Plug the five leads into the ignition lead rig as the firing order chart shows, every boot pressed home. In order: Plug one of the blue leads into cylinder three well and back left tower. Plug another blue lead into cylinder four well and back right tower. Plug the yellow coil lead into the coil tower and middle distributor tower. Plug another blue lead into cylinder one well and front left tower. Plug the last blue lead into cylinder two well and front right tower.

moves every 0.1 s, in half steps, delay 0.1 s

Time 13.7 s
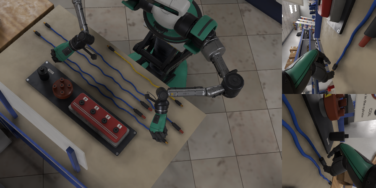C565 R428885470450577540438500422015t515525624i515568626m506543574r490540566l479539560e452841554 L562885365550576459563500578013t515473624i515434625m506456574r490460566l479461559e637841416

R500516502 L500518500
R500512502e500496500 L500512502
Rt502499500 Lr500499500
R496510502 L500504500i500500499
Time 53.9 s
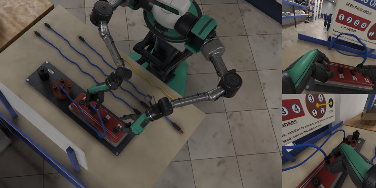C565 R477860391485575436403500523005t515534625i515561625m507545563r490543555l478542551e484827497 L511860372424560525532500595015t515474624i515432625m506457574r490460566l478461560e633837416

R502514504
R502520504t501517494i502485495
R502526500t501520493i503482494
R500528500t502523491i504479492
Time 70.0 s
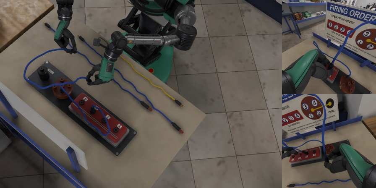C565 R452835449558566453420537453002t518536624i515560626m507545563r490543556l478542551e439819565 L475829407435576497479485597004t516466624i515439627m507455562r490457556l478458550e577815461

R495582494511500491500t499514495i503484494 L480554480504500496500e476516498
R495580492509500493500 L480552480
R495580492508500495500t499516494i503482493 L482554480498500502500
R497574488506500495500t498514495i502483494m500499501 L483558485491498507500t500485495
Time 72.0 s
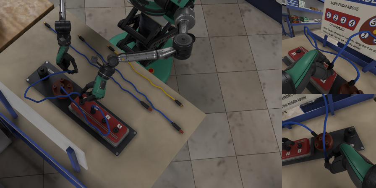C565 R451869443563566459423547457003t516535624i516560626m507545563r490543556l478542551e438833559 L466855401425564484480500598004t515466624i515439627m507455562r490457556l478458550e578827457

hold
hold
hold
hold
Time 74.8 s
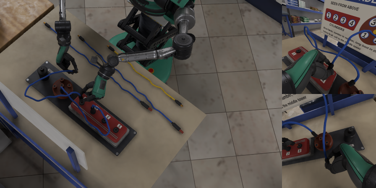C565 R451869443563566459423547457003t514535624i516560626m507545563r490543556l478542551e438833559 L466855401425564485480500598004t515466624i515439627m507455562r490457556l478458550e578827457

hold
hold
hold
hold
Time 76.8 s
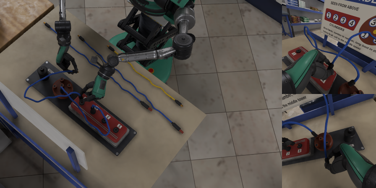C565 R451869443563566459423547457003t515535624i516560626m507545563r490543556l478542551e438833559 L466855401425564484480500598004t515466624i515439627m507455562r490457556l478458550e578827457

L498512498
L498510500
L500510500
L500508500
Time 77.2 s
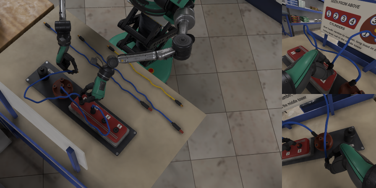C565 R451869443563566459423547457003t515535624i516560626m507545563r490543556l478542551e438833559 L466858400425564485480500598004t515466624i515439627m507455562r490457556l478458550e578828457

L502506500
L500504500
hold
hold
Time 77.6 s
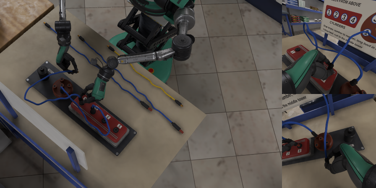C565 R451869443563566459423547457003t515535624i516560626m507545563r490543556l478542551e438833559 L466859400425564485480500598004t515466624i515439627m507455562r490457556l478458550e578829457

hold
hold
hold
hold
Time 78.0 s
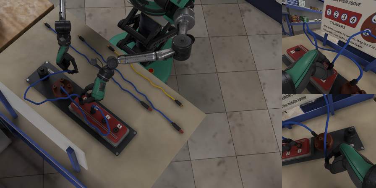C565 R451869443563566459423547457003t515535624i516560626m507545563r490543556l478542551e438833559 L466859400425564485480500598004t515466624i515439627m507455562r490457556l478458550e578829457

hold
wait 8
Rt502514496 L504504504t499485495
L505508506
L503514506t500483495i504520493
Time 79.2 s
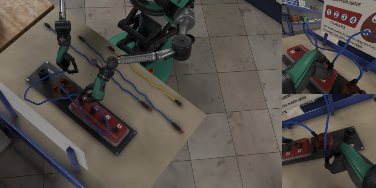C565 R451869443563566459423547457003t516535624i516560626m507545563r490543556l478542551e438833559 L466859400425564484480500598004t515466624i515439627m507455562r490457556l478458550e578829457

L502520504t501480493i504523491
R498500500 L500524500t502477491i504526489
L498524498t502474489i504528487
L500526500t503472488i506531486
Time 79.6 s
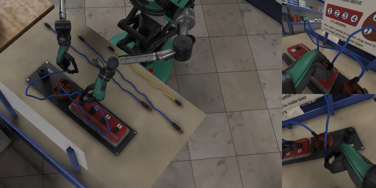C565 R451869443563566459423547457003t517534624i516560626m507545563r490543556l478542551e438833559 L466862401425564484480500598004t515466624i515440626m507455562r490457556l478458550e579830456

L500530502t502469486i506533483
Rt499515495 L498532500
L498534500t501470487
hold
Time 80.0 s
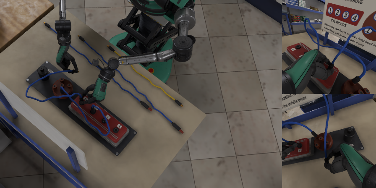C565 R451869444563566459423547457003t516535624i516560626m507545563r490543556l478542551e438833559 L466864401424563484480501598003t516466624i517440626m507455562r490457556l478458550e579831456

hold
hold
hold
hold
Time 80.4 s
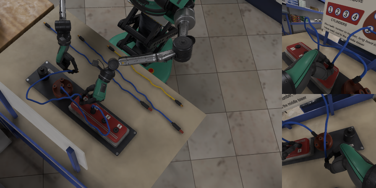C565 R451869444563566459423547457003t516535624i516560626m507545563r490543556l478542551e438833559 L467864401424563484480501598003t516466624i517440626m507455562r490457556l478458550e579831456

hold
hold
hold
hold
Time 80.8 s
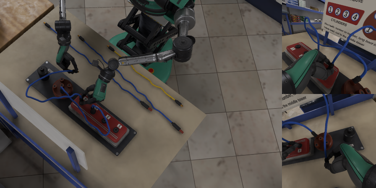C565 R451869444563566459423547457003t516535624i516560626m507545563r490543556l478542551e438833559 L467864401424563484480501598003t516466624i517440626m507455562r490457556l478458550e579831456

hold
hold
hold
hold
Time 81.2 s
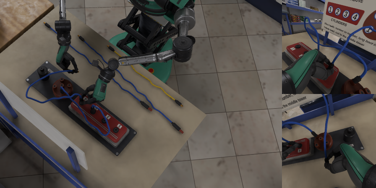C565 R451869444563566459423547457003t516535624i516560626m507545563r490543556l478542551e438833559 L467864401424563484480501598003t516466624i517440626m507455562r490457556l478458550e579831456

hold
hold
hold
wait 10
L498516500
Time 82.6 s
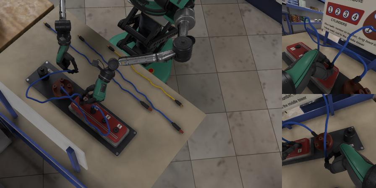C565 R451869444563566459423547457003t515535624i516560626m507545563r490543556l478542551e438833559 L466864401424563484480501598003t516466624i517440626m507455562r490457556l478458550e579831456

L498510500e496494502
L498504502
L498500502
L500496502
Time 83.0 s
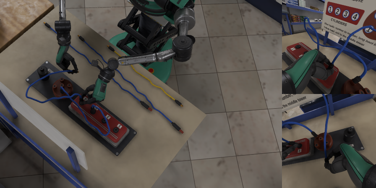C565 R451869443563566459423547457003t515535624i516560626m507545563r490543556l478542551e438833559 L466864401425564484479500598003t515466624i517440626m507455562r490457556l478458550e579830456

L500494502
L500494502
hold
hold
hold
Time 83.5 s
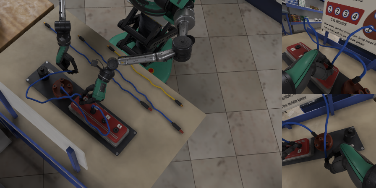C565 R451869443563566459423547457003t515535624i516560626m507545563r490543556l478542551e438833559 L466863401425564485479500598003t514466624i516440626m507455562r490457556l478458550e578830456

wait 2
Lt505469486i506532484
Lt504471487i505531485
Lt502485495i503516494
Lt500501500i501500500
Li500499500
Lt500502500i499499500
Lt500502500i499499500
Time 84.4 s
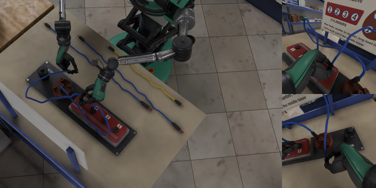C565 R451869443563566459423547457003t515535624i516560626m507545563r490543556l478542551e438833559 L466863401425564484480500598007t514468624i516437627m507455562r490457556l478458550e579830456

Lt500503500i499498499
Lt501507500i500493499m500500502r500501502l500501501
Lt501505500i500494499m500501507r500502506l501502505
Li500497499m500501505r500501504l500501504
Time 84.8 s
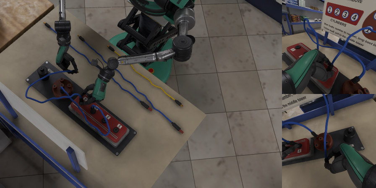C565 R451869443563566459423547457003t515535624i516560626m507545563r490543556l478542551e438833559 L466863401425564484480500598016t514474624i515432626m507456565r490458558l478460552e579830456

Lm500501508r500503504l501501506
R500488500 L514490503r500502504
R498472498500502502500e506480499 L533472509500502500500i500501500m499500505l501501504
R493460491498504506500 L541466515500508500500r500500502l500500502
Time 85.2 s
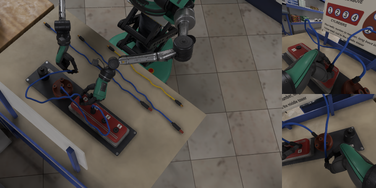C565 R450867443563566458422547458003t515535624i516560626m507545563r490543556l478542551e439831559 L469860402425564485480500598016t514475624i515431625m506457573r490461564l479461558e582829456

R484458481495508510500 L532474523500514502500r500500502l500500501
R472466470495512512500 L518494530500522502500r500499501
R461468461495514516500 L505506535500530502500r500499501
R458468454492516519500 L501512538502534502500e536504501
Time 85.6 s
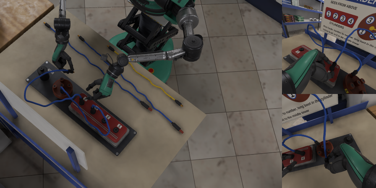C565 R444859437553569452416539462003t515535624i516560626m507545563r490543556l478542551e443828554 L473858409423563496495500600015t514475624i516432625m506457574r490460565l479461559e592829456

R458468454490518521500t500518494i503481493 L499512540502534504500
R460468454490520521500t501521492i504478491 L498510542500534504500
R460470454490520521500t502524490i505475489 L497514540500534504500
R465480461488516521500t502527489i504472488 L495514532502530502500
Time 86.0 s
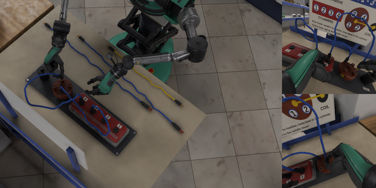C565 R435852426536572441407523472002t514535624i517560626m507545563r490543556l478542551e451826546 L473861418423561516520500598015t514475624i516432625m506457574r490460566l479461559e597831456

R472496470484514521500t504529487i504470485 L494514522502522502500
R481510482480510520500t504531486i506469485e493496507 L493512509500514502500
R491522493478504518500e480494520 L494510501
R496522500481502514500t504527488i505473487 L496508498500502500500
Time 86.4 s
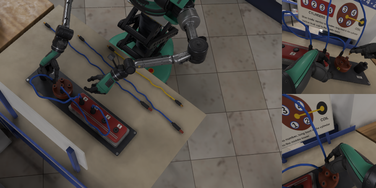C565 R430854421521568430403507477002t514535624i516559626m507545563r490543556l478542551e451825546 L471864421424560525531500595015t514475624i516432625m506457574r490460566l479461559e597833456

R502516502487500511500t503519493i503481492m500501499 L496506498
R502510502493500507500t503515495i503485494 L498504498
R502504500i503485495
hold
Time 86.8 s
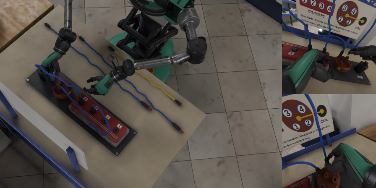C565 R430856421518564426403500476003t515535624i517560626m507546562r490543556l478542551e449825548 L471864420424560525531500595015t514475624i516432625m506457574r490460566l479461559e596833456

hold
hold
hold
hold
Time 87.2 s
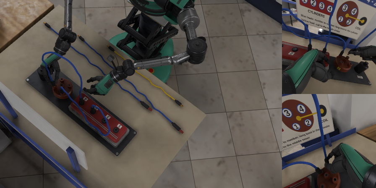C565 R430856421518565426403500476003t515535624i517560626m507546562r490543556l478542551e449825548 L471865420424560525531500595015t514475624i516432625m506457574r490460566l479461559e596833456

hold
hold
hold
hold
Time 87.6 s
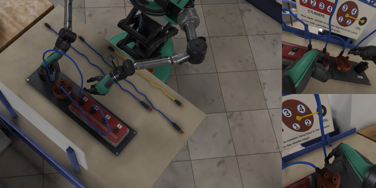C565 R430856421518565426403500476003t515535624i517560626m507546562r490543556l478542551e449825548 L471864420424560525531500595015t514475624i516432625m506457574r490460566l479461559e596833456

hold
hold
hold
hold
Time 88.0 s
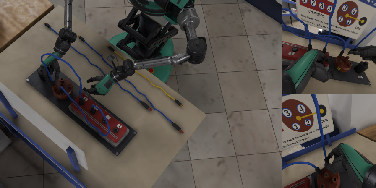C565 R430856421518565426403500476003t515535624i517560626m507546562r490543556l478542551e449825548 L471864420424560525531500595015t514475624i516432625m506457574r490460566l479461559e596833456

Rt503515495m500499501
hold
hold
hold
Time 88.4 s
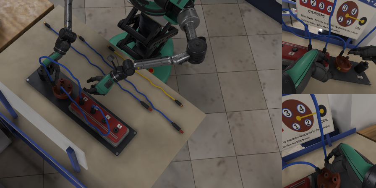C565 R430856421518565426403500476003t516535624i517560626m507545563r490543556l478542551e449825548 L471864420424560525531500595015t514475624i516432625m506457574r490460566l479461559e596833456

hold
hold
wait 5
R502502504505500508500
R503506506512500519500
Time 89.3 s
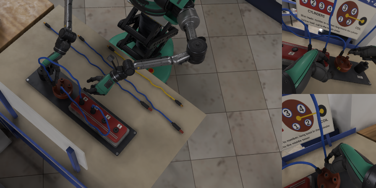C565 R430856421517565426403499477003t516535624i517560626m507545563r490543556l478542551e449825548 L471864420424560525531500595015t514475624i516432625m506457574r490460566l479461559e596833456

R506506504514500519500
R506504504511500515500
R502500502505500508500
R500498502502500504500
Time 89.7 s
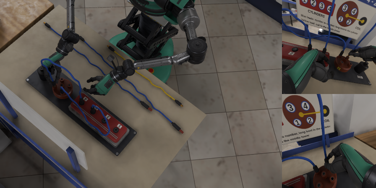C565 R430858423509573432404489476003t516535624i517560626m507545563r490543556l478542551e451824546 L471864420424560525531500595015t514475624i516432625m506457574r490460566l479461559e596833456

hold
hold
hold
hold
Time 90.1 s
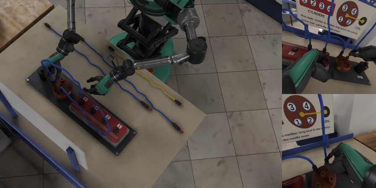C565 R430858423508573432404488476003t516535624i517560626m507545563r490543556l478542551e451824546 L471864420424560525531500595015t514475624i516432625m506457574r490460566l479461559e596833456

R502504500
R502510500t503515495
R502512500
R500508500
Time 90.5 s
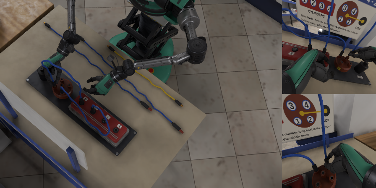C565 R431860423508573432404488476003t517535624i517560626m507545563r490543556l478542551e451824546 L471865420424560525531500595015t514475624i516432625m506457574r490460566l479461559e596833456

R500506500
R500508500t502518494i502481493
Rt502521492i503478491
Rt502523490i504475489
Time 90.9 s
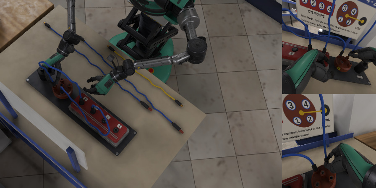C565 R430860423508573432404488476002t518536624i518560626m507545563r490543556l478542551e451825546 L471864420424560525531500595015t514475624i516432625m506457574r490460566l479461559e596833456

Rt501526489i503472487
Rt502528487i504469485
Rt502530487i506469485
Rt502530486
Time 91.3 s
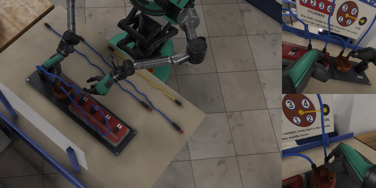C565 R430860423508573432404488476001t518536624i516560626m507545563r490543556l478542551e451825546 L471865420424560525531500595015t514475624i516432625m506457574r490460566l479461559e596833456

hold
hold
hold
hold
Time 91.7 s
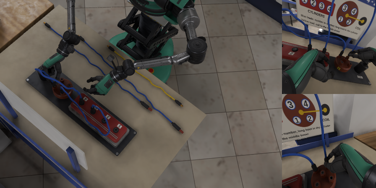C565 R430860423508573432404488476001t518536624i516560626m507545563r490543556l478542551e451825546 L471864420424560525531500595015t514475624i516432625m506457574r490460566l479461559e596833456

Rt501529486i506468484
hold
hold
hold
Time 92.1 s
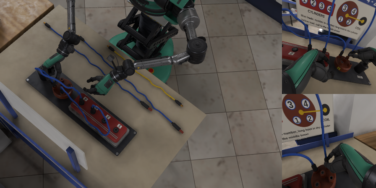C565 R430860423508573432404488476001t518536624i516560626m507545563r490543556l478542551e451825546 L471864420424560525531500595015t514475624i516432625m506457574r490460566l479461559e596833456

L500500500
hold
hold
R506508501t500529486
R506514501
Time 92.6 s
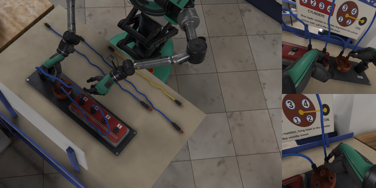C565 R430860423508573432404488476001t518537624i516560626m507545563r490543556l478542551e451825546 L471865420424560525531500595015t514475624i516432625m506457574r490460566l479461559e596833456

R506520501
R504522500
R504524500
R504528498e502504498
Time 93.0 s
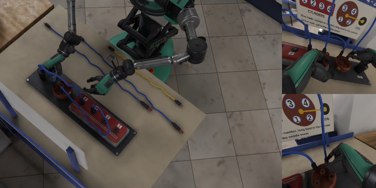C565 R431862423508572431404488476001t517537624i516560626m507545563r490543556l478542551e450826547 L471864420424560525531500595015t514475624i516432625m506457574r490460566l479461559e596833456

R504532498
R504534496t499528487
Rt501528486
hold
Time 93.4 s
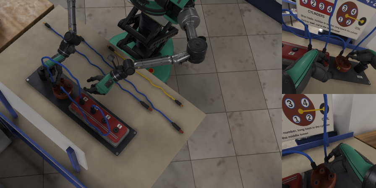C565 R431863423507572431404487477000t518537624i516560626m507545563r490543556l478542551e450826546 L471864421424560525531500595015t514475624i516432625m506457574r490460566l479461559e596833456

hold
hold
hold
hold
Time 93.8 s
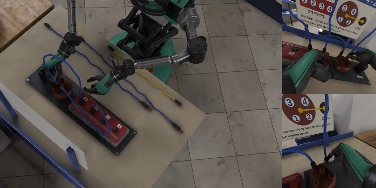C565 R431863423507572431404487477000t518537624i516560626m507545563r490543556l478542551e450826546 L471864421424560525531500595015t514475624i516432625m506457574r490460566l479461559e596833456

hold
hold
hold
hold
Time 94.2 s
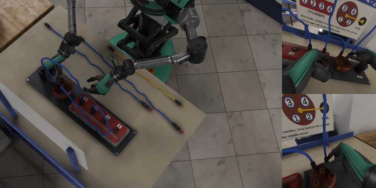C565 R431863423507572431404487477000t518537624i516560626m507545563r490543556l478542551e450826546 L471864421424560525531500595015t514475624i516432625m506457574r490460566l479461559e596833456

hold
hold
hold
hold
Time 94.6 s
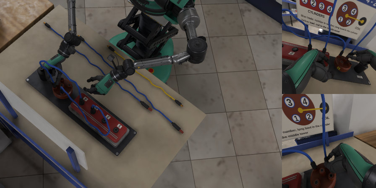C565 R431863423507572431404487477000t518537624i516560626m507545563r490543556l478542551e450826546 L471864421424560525531500595015t514475624i516432625m506457574r490460566l479461559e596833456

R504518498
R504512498
R504506498
R504502498
R504498498
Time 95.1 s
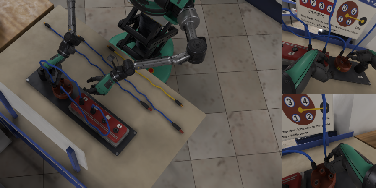C565 R431863423508573432404488476001t517537624i516560626m507545563r490543556l478542551e450825546 L471865420424560525531500595015t514475624i516432625m506457574r490460566l479461559e596833456

R504496498
R504496500
hold
hold
hold
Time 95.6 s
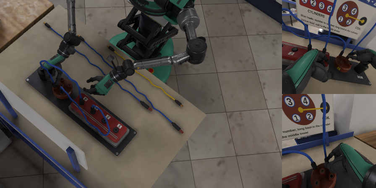C565 R431863423508573432404488476001t516536624i516560626m507545563r490543556l478542551e451825546 L471864420424560525531500595015t514475624i516432625m506457574r490460566l479461559e596833456

hold
Rt502516495i503483494
Rt500501500i500499500
Rt500499500i500501500
R504498500t500499499i500501499
Rt500498499i500501499
